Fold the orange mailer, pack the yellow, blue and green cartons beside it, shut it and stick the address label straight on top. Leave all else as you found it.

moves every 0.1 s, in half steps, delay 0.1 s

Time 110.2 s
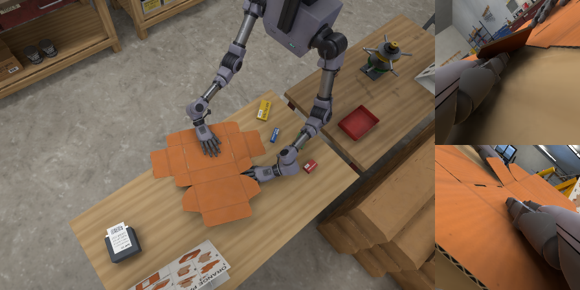C564 R501861422518593469542464416034t556604575i531647593m505658597r479649593l455624584e528794512 L557860375460591494590540515028t555396575i530358599m505348604r480355597l456380589e643809445

Rt499501500i499495506m500493508r500496503l500498501 Li500500499m500501500
Ri499493508r501495504l501496503 Li500501500m500497496
R505524511i499494507m500491511r501494506l501497502 Li500499499m500496495
Ri499493508m500490512r501494507l501497501 Li501495494m500496494
Rt501500500i499493508m500490512r501494508 Li501495493m500500499
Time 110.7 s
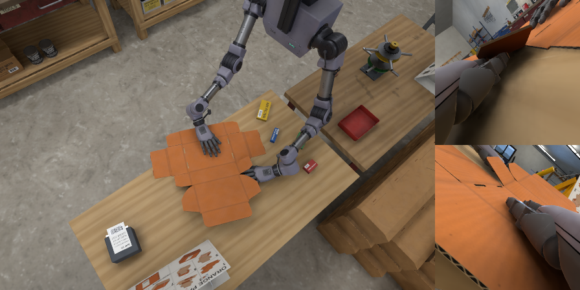C564 R501861422519593469541464416033t555604574i531646593m505657597r480647592l455624583e528794512 L557860375460591493590541515027t555396575i530359600m505349605r480355597l456380588e643809445

Rl500499499 L501494496498504499500i500496494
Ri499492509m500489512r501493509l500501497 L498482480491518498500m500501500
Rt498501500m500489513l500500499 L493470464487530498500i501496493m500497496
Rt501500500m500488513r501492510 L491462455485532498500i501495492
Rt500499500i499491510m500487514r501492510l500499503 L489460457483532499500i501495491m500495494
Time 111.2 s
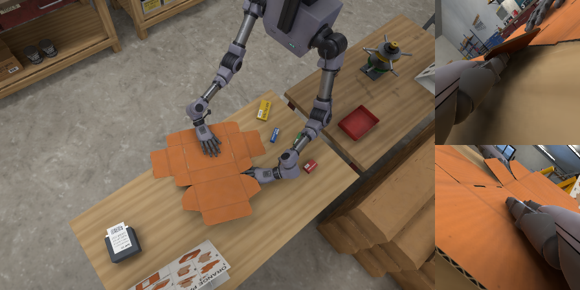C564 R501861422520593470541464416033t556604574i531646594m505657597r479648592l455624580e527794511 L556856370461592493592539498026t556396575i530359600m505352608r480355597l456380588e637804436

Rt499500500l500499504 L491458463483532499500t500500499m500495494
Rt499500500i499490511m500485515r501492510 L490456474481528499500i501495491
Ri499490511m500485516r501491510 L490456486475524499500
Rt501500500i499489511m500485516r501491511l500498502 L491460497472522498500
Rm500484516r501490511l501498503 L490462503475524495500
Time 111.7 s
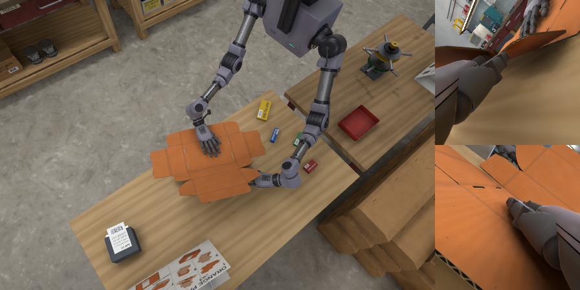C564 R501861421520593469541464416031t555604574i530644596m505656599r480647595l455623583e527794512 L553845361459590484588533466028t555396574i530356595m505349606r480355597l456380588e631798428

Ri499489511r501490512 L486462508478526490500i500497496
R504530513r501489512 L483464513480526487500i500497497
Rm500484515l500498502 L484468517481526487500
Rm500484515r501487512 L484474522485526484500i500497498
Rm500484515 L481476527487524479500
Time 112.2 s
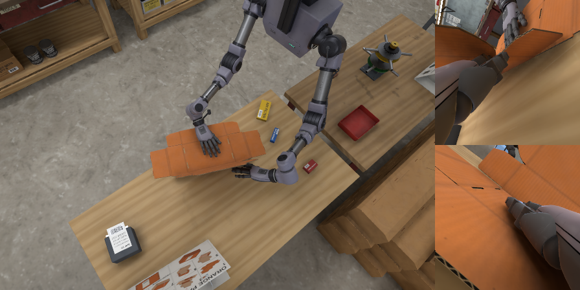C564 R501860421520593468541463417030t556604574i530643597m505654601r480646597l456622586e527794512 L550836362463589475580517442029t556396574i530356595m505349606r480355597l456380588e626797427

Ri499491509r501489511 L484480532494518473500i500498498m500497496
Rr501490510 L488488535502514466500
Ri499492508 L489498534509510466500
L489504534515508466500
L489510534519506467500
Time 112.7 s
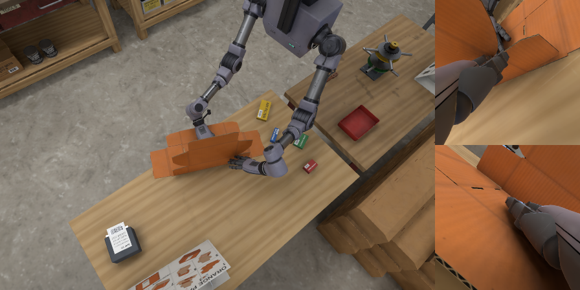C564 R501860421520593468541462417029t556604574i530642598m505654602r480645597l456621586e527794512 L546830369482596476571496430029t556396574i531354593m505349606r480355597l456380588e611794428

Rl500500501 L489516539520504469500i500499499
Ri499492508m500484515l500501500 L489524547518502476500i500499500
L490530549514502483500l500500499
L494530542i500502502
Ri499493507 L497526530i500502502m500498497l500500499
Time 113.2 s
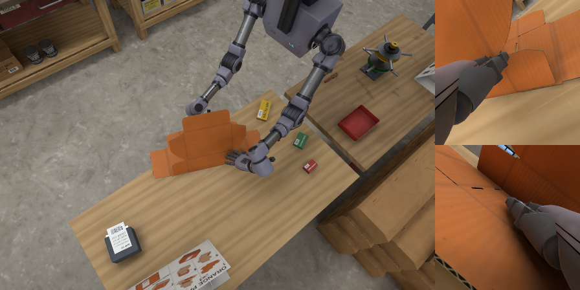C564 R501860421520593468541462417029t556604574i530642598m505654602r480645597l456622586e527794512 L543834378504600492566492426029t556396574i531355595m505349606r480355597l456380588e597788429

L499526525l499497496
Rl500501499 L500524521501500498500m500497496
Rm500484514 L498526521501500498500
Ri499494507 L497530524m500496495
Ri499494506l500502497 L496532528
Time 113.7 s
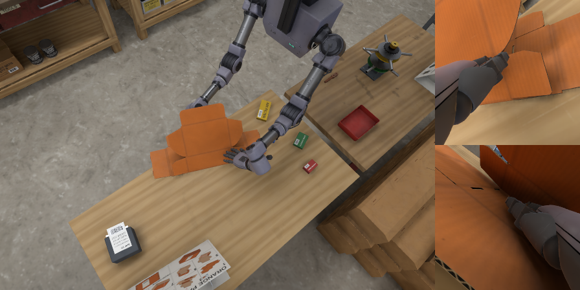C564 R501860421520592468541462417029t556604574i530642598m505653602r480645598l456622585e527794512 L542838383504600494567493426028t556396574i530357596m505349605r480355597l456380589e598791432

L497534530m500496494
Rm500484514l500501498 Lm500496494
Ri499495505 Lm500496494
Rm500484514r501490509l500501498 L495522525m500496493
Rl500501499 L495522525m500495491
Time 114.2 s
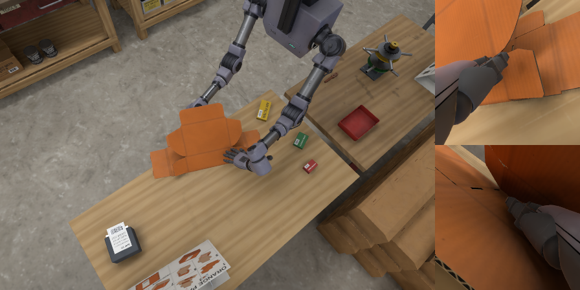C564 R501860421520592467541462417029t556604574i530642598m505653602r480644598l456622586e527794512 L542840384502600496568496427029t556396574i530357596m505348604r480355597l456380588e599793433

Rm500484515 Lm500494490
Ri499496504 Lm500494489
Rl500502497 Lm500499495
Rm500484515 Lm500497495
Rl500501498 Lm500501502
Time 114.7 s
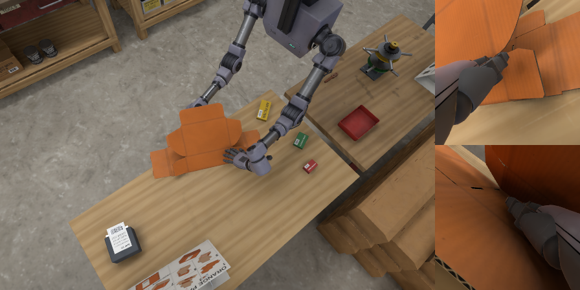C564 R501860421520592468541462417029t556604574i530642598m505653602r480644597l456623585e527794512 L542840384502600496568496427031t556396574i530357597m505343594r480355597l456380588e598792433

Rr501490510l500501498 Lm500503507
Rl500501498 Lm500504508
Ri500496505l500501499 Lm500503506
Rr501489511
Ri500497504 Lm500504506
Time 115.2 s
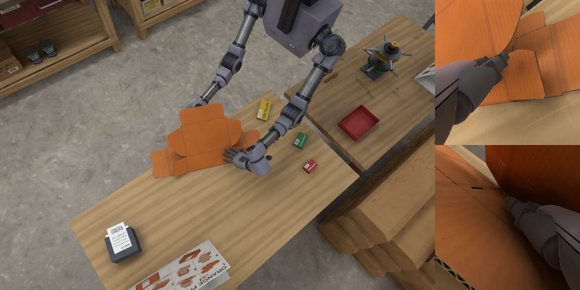C564 R501860421520592468541462417029t556604574i530643598m505654602r480645597l456622586e527794512 L542840384502600497568496427031t556396574i530357597m505343598r480355597l456380588e599792433

Rl500502497
Ri500497503r501489511l500501498 Lm500504505
hold
hold
Rl500500499 L504500505
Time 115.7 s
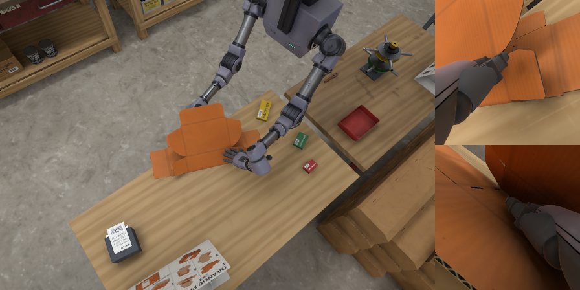C564 R501860421520592468541462417030t556604574i530643597m505654602r480645597l456622586e527794512 L542840384502600496568496427031t556396574i530357597m505344599r480355597l456380588e599792433

L509480489m500504505
L515468473490504495500m500505505
L518468461488502502500
Rl500501498 L516476462484500509500m500503503
Rm500482516l500501498 L515484466482498518500m500501501
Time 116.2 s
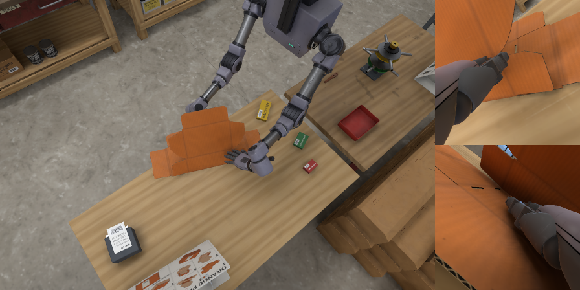C564 R501860421520593468541463417030t556604574i530643597m505654601r480645597l456622586e527794512 L544834378502600492567493426029t556396574i530357597m505349604r480355597l456380588e599789429

Rl500501498 L515492475480496525500m500498498
Rr501488512l500501498 L516496478481496527500m500497497
Rl500501497 L515504481486494529500
Rl500502496 L515512479493490531500l500501500
Rl499502495 L518518478499488532500
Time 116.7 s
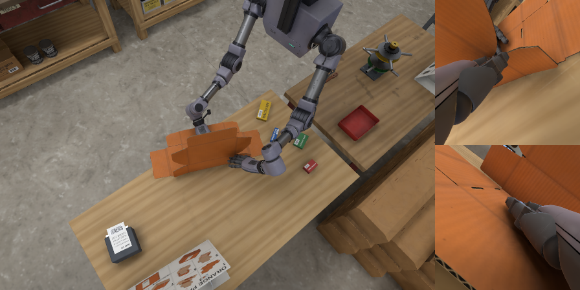C564 R501860421520593468541463417030t556604574i530643597m505654601r480645597l456622586e527794512 L546831369478594475572498431030t556396574i530357597m505347602r480355597l456380588e616796429

Rl499503494 L518522478502486529500
Rm500482516l499503494 L521526479509482524500l499496495
Rl499502496 L520528484514480519500
Rl500501498 L516518491510486512500l499496495
Rm500481516r501487513l500501499 L506508500
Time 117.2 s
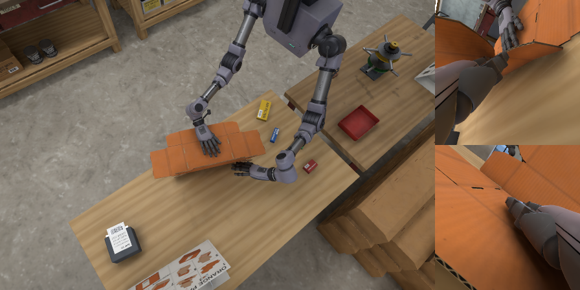C564 R501860421520593468541463417030t556604574i530643597m505654601r480645597l455623584e527794512 L550836362462589476580519444030t556396574i530357597m505347602r480355597l456380588e628797427

Rl500501499
Rm500481517
Rm500481517r501488512
Rm500480517
Rm500481517 L504502505
L504504505
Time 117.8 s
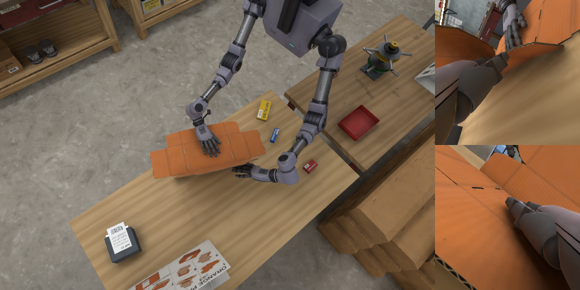C564 R501860421520593468541463417030t556604574i530643597m505654601r480645597l455624583e527794512 L550837362461589476581520444030t556396574i530357597m505347602r480355597l456380589e628797427

Rm500480518
hold
Ri500496504m500480518
hold
L519508509492498500500
L551516518478498502500
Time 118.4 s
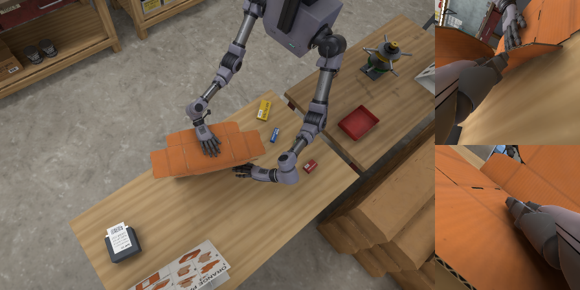C564 R501860421520593468541463417030t556604574i530643597m505654601r480645597l455624583e527794512 L551837363461589475581520444030t556396574i530357597m505347602r480355597l456380589e628797428

Rr501488511 L577524527468500503500
L579522526465502502500
L568520532467502502500
Rr501487512 L548516542474500504500
Rm500479518 L524508551484500503500
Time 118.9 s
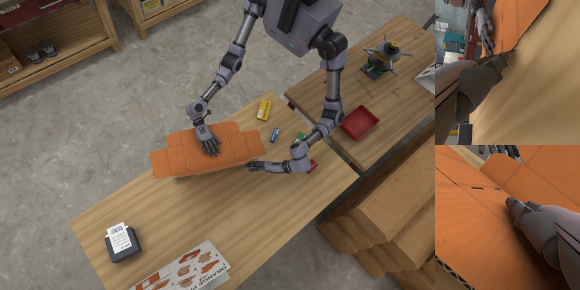C564 R501860421520593468541463417030t556604574i530643597m505654601r480645597l455624583e527794512 L569842369459576449581504441030t556396574i530357597m505347602r480355597l456380588e659802440

L500498556
L483492555500498500500
L474490552500496500500
L468488547501494498500
L465488542505490494500m500498497
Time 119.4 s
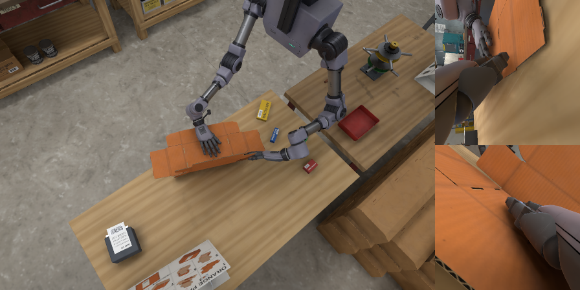C564 R501860421520593468541463417029t556604574i530643597m505653602r480645597l455624583e527794512 L565839383461574446582502443029t556396574i530357597m505348604r480355597l456380588e659808451

L463488538507484489500
Rr501487512 L465488536510476484500m500497496
Ri500497503 L466492531516474478500
L468496520522478475500m500500501
Rm500479518r501487513 L470500511524482474500
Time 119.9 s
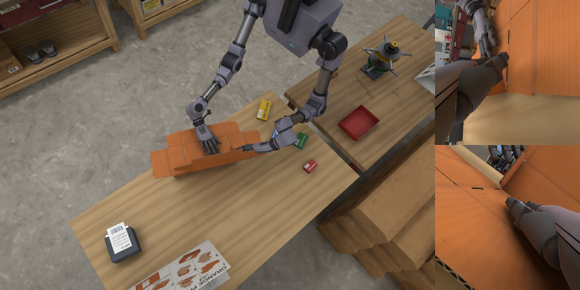C564 R501860421520593468541463417029t556604574i530643597m505653602r480645597l455624583e527794512 L557837391484585450591494459030t556396574i530357597m505345600r480355597l456380588e635816461

Ri500497504 L471504509522484477500
L473510514521488481500
L477516520519490486500
L482524522517492487500m500500499l500498497
Ri500497503 L480522523516494489500
